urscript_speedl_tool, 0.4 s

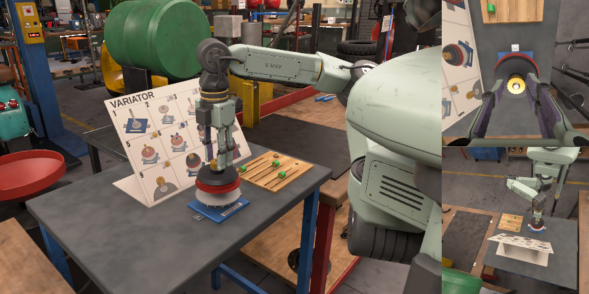R -21 360 741, 0 100 0, 70 0 -72, 43. Camera 500, -1 41 91, 100 3 0

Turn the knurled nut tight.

speedl(in_tool([-0.002, -0.001, 0.000, 0.01, -0.01, -1.90]), a=5)
rq_move(163)
